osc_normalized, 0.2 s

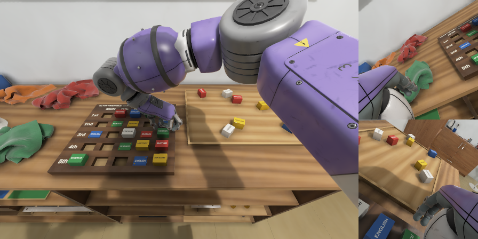R 509 -19 870, 4 1 -100, -18 -98 -1, 50, tips 15 15 124, 24 79 126, 7 79 125, -10 42 61. L 300 474 993, 0 0 -100, -100 0 0, 96, tips 15 12 123, 21 -106 124, 4 -106 125, -13 -107 122. Base. Head -10 44. Camera 195 -14 1208, 70 -13 -70, -18 -98 0

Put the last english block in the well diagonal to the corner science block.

[-0.019, -0.201, 0.057, 0.004, 0.011, 0.082, -0.04, 0.000, 0.000, 0.000, 0.000, 0.000, 0.000, 0.000, 0.000, 0.000, 0.000, -0.004, 0.018, 0.000, 0.000, 0.000, 0.000, 0.000, 0.000, -1.00, 0.000, 0.000, 0.000, 0.000, 0.000, 0.000, 0.000, 0.000, 0.000, 0.000, 0.000, 0.000, 0.000, 0.000, 0.000, 0.000, 0.000]
